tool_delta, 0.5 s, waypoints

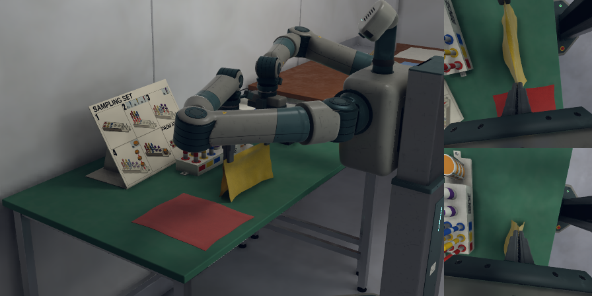R 155 763 2017, 0 100 0, 78 0 -63, 2. L 26 763 1857, 0 100 1, 78 0 -63, 2. Base. Camera 899, 0 36 93, 100 -1 0

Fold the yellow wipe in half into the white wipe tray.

R500487438500500500501 L500487438500500500499 B500501500
